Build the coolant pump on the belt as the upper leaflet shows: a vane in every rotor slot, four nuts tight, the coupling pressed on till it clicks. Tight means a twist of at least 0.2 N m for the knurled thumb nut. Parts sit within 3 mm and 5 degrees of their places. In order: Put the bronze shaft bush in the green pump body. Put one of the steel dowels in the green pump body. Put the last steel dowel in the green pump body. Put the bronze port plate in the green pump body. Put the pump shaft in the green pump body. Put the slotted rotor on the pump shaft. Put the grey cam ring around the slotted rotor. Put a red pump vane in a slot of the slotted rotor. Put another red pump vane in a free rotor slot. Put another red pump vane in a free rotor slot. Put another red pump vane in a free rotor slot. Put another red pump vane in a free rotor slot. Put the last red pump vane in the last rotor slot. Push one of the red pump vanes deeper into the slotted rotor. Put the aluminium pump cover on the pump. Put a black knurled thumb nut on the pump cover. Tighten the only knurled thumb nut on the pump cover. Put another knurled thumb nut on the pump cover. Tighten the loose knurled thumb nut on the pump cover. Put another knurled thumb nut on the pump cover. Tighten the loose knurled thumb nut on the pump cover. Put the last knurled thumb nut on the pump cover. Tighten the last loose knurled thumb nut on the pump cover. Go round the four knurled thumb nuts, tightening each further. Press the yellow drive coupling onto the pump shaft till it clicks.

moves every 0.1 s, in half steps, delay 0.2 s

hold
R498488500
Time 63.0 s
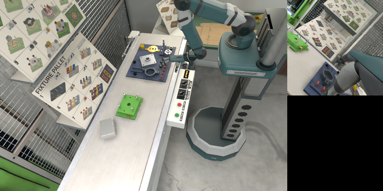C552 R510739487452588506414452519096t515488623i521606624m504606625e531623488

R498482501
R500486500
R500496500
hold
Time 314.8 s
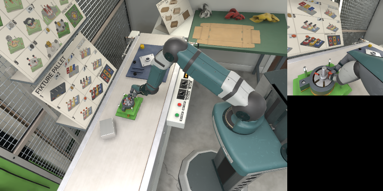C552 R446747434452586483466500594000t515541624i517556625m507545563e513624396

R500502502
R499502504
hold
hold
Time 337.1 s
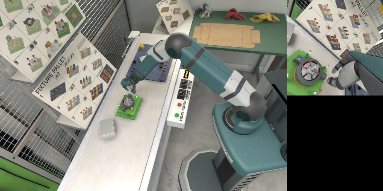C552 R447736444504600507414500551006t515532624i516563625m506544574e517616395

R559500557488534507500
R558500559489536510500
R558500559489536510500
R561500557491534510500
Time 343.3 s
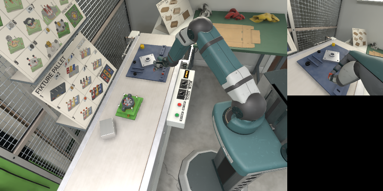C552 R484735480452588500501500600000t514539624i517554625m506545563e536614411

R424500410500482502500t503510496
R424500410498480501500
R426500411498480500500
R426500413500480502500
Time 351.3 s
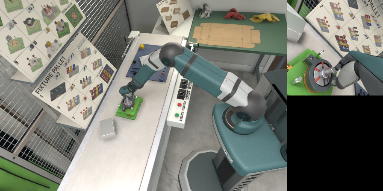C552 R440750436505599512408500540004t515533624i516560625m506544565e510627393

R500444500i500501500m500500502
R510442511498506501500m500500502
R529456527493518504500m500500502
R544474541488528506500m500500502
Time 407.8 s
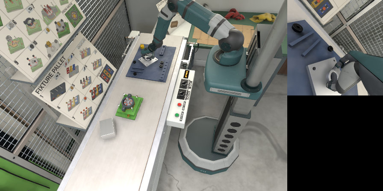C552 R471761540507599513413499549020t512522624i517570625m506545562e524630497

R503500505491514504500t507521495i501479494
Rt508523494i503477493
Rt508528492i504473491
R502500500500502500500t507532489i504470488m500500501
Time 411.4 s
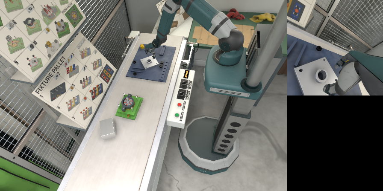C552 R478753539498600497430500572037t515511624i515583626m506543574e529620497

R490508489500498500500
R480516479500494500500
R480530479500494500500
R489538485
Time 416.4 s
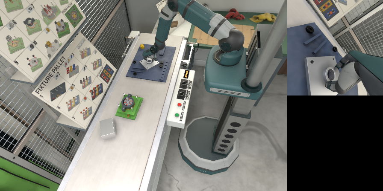C552 R474761535508598519409499541022t514520624i514569625m507545563e523627495

R503502505486524509500
R503502505488520506500t508539486
R503502505491514504500
R503502503494508501500t511539486i507462482
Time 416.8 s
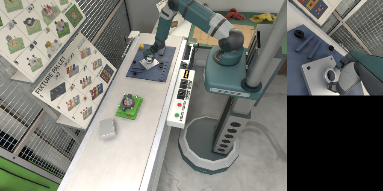C552 R474761534503600506418499558021t509520623i515567625m507545563e524627496

R503502503
hold
hold
R503502503496506501500t511540485
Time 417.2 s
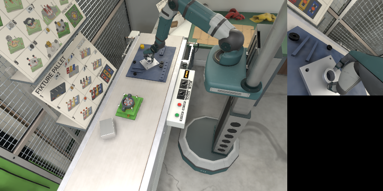C552 R474761535502600503421500561021t510520624i516567625m507545563e524627496

R503502503493512504500
R503502503492514506500
R503502503493512504500t512540485
hold
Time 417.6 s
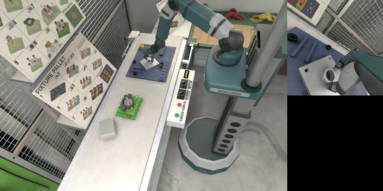C552 R474761535500600501423500564021t510520624i516567625m507545563e524627496

hold
Rt508531491i504471488
Rt502511498i501490497
Rt498499500i500501500
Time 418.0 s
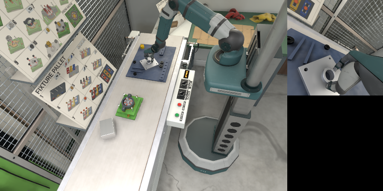C552 R474761535498600498427500568021t513520624i516567625m507545563e525627497

Rt499497500i501503500
Rt499496499i500505500
Rt502489499i500515500m500499505
Rt502491500i499517500m500498507
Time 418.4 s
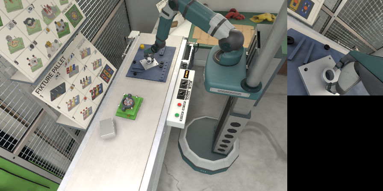C552 R475761535498600498427500568026t512516624i516569625m507545563e525627497

Rt503496501i499517500m500498507
Ri499512500m500500506
Rt501503501m500500505
Rt501503500i500501500
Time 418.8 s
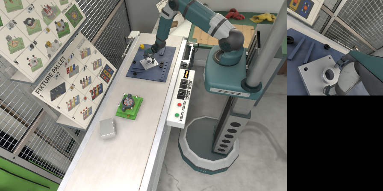C552 R475761535498600498427500568041t514508624i515586625m507543570e525627497

Rt501510499i501488500m500500501
Rt502522497i502474498m500500497
R500494500t502533493i503464494
R500484498t502526494i502473494m500500497
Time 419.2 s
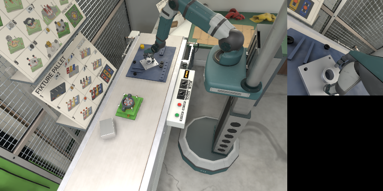C552 R475761535498600498427500568030t515517624i516580625m507543573e525627497

R497474497502498500500t502518496i501484496m500500497
R496466491502494499500t502509499i501491499m500500497
R495462486503492497500t500490503i499510503m500500497
R494462488503492497500t499474504i498524504m500500506
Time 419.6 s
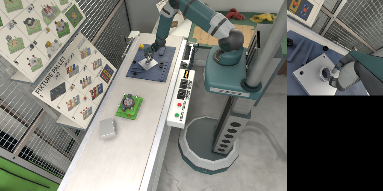C552 R474757534499600499426500567000t516538620i517557621m507543569e526623495

R497476493t499476503i498522503
R499490498i499513501
hold
hold
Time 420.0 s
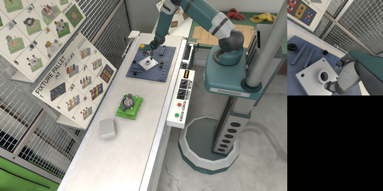C552 R474752533500600500423500564032t515515624i515580626m507543574e527619493

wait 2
Rt500497500i501504500m499500504
Rt500491501i503512501m498505522
Rt500483500i505519500m498528544
Rt500481499i507518499m501552544
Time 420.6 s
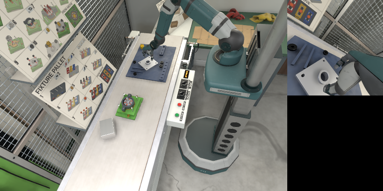C552 R474751533500600500423500564039t515510625i515584626m506543577e527619493

Rt500486498i504510498m503553528
Ri504505498m501538507
Rm500519500
Ri501500500
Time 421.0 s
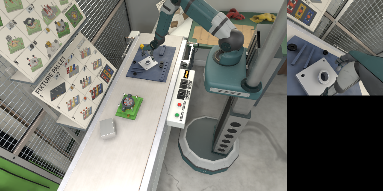C552 R474751533500600500423500564090t515490624i522604625m506588625e527619493

R500502498t500505501i500495500m500493500
R495508497502494499500t500511501i500490500m500488500
R491516496505490495500t500515501m500488500
R489526495505488495500t500512500i500494499m500488500
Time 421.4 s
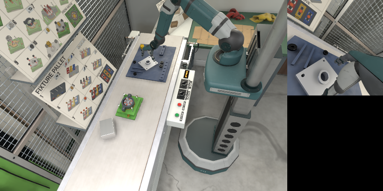C552 R474752533500600500423500564096t515489623i524602626m506604625e526619493

R489534495505490497500t500511500i500493499m500488500
R493534494502492499500t500503500i500499500m500498500
R496524499t501517499i500491500m500493499
R500518500t500504500i500496500m500497500
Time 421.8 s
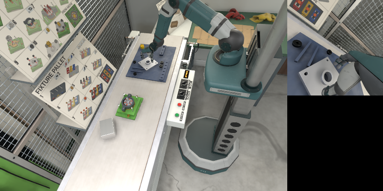C552 R472757532503600503419500558069t515505624i523591626m506587625e524623494

R500514500500500500500
R500508500i500498499
Ri501499500
Ri501499500
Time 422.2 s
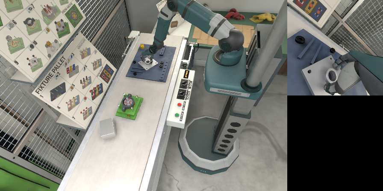C552 R471761532503600504418500557055t515513624i523584626m506583625e523627494

hold
Rt500504500i500495500m500495500
hold
Rt500505500i500495500m500495500
Rt500504500i500495500m500495500
Rt500504500i500495500m500495500
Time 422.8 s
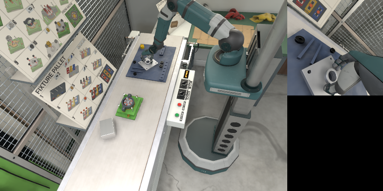C552 R471761532503600504418500557051t515514625i524581625m506579625e523627494

Rt500504500i500495500m500495500
Rt500504500i500495500m500495500
Rt500499500i500495500m500495500
Ri500495500m500500499
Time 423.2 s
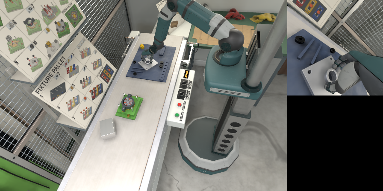C552 R471761532503600504418500557043t515517625i524577625m506573625e523627494

Ri500495500
Ri500495500m500501500
Ri500494500
Ri500494500
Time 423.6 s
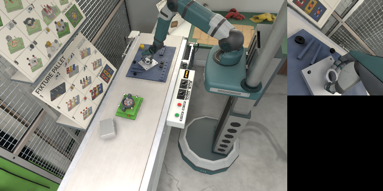C552 R471761532503600504418500557041t515516625i524572626m506573625e523627494

Rt500508499i499496499m500497499
R502504499t501522496i499491497m500491497
Rt503533490i498485495m499486494
Rt503535489i498482495m499485495
Rt503535489i498481495m499483495
Rt503534489
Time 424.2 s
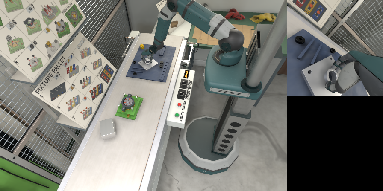C552 R471761531503600504418500557035t515520624i524570625m505571625e523627494

Rm500484494
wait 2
R503502503498502500500
R505502505498504501500
R507502506498506501500
R506502508498508501500
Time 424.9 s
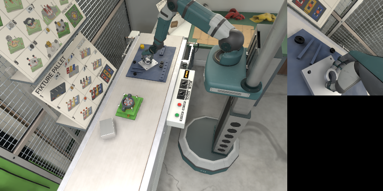C552 R472761532502600504419500558034t515520624i525569625m505570625e523627494

R506502508496508501500
R506502508498508501500
R504502507497506503500
R505502505497506503500
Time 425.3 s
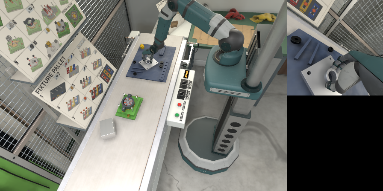C552 R473761533501600501422500562034t515520624i526569625m505570625e523627495

R503502505495508503500
R503502505495508503500
R503502505497506503500
R503502505497506503500
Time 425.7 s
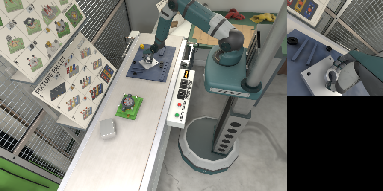C552 R473761533499600499425500566034t514520624i526569625m505570625e524627496

R503502505497506503500
R503502505495506503500
R501502502495508503500
R501502502497508503500t505534488i496481494
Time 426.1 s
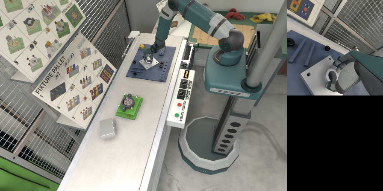C552 R473761534497600497427500569034t514520624i526569625m505570625e524628496

R503502503497506503500
R503502505498506501500
R501502502498504501500
Rt507535489
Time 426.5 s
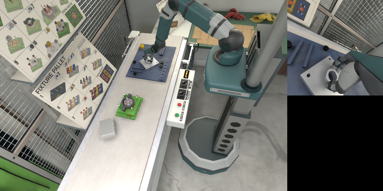C552 R474761534495600495431500572034t513520624i525569625m505570624e524628497

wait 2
R500496500
R500488500
R500482502
R500480500
